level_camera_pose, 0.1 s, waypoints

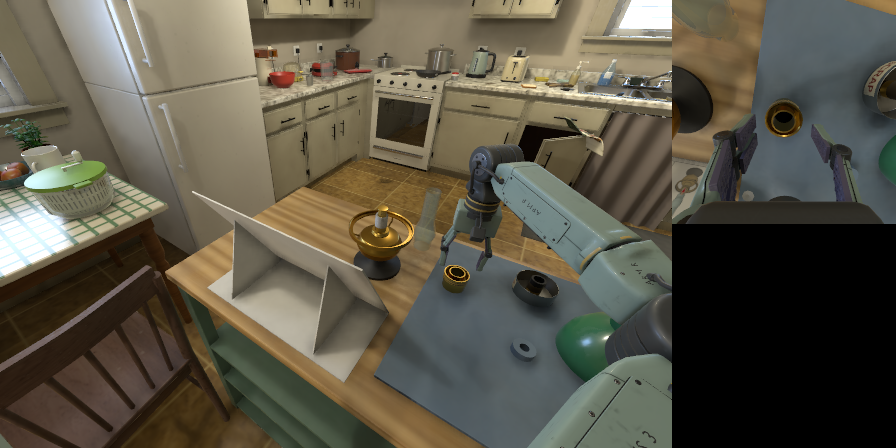R 300 468 510, 0 100 0, 93 0 -36, 70. Base. Head 29 35. Camera 1365, 0 58 81, 100 0 0
R575617378500600500593500464070 B500500500 E500500

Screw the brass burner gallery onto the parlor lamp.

R575620378500600500593500463070 E501498
